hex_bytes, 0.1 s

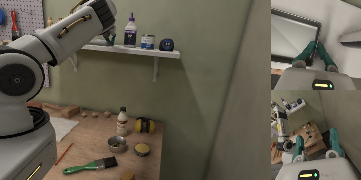R 28 -95 46, 38 34 86, 89 12 -45, 72. L -131 41 927, 12 82 56, 98 0 -20, 2. Camera 552, 2 31 95, 100 -8 0

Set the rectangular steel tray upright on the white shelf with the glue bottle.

800800800800800800000800800800803808804BA1
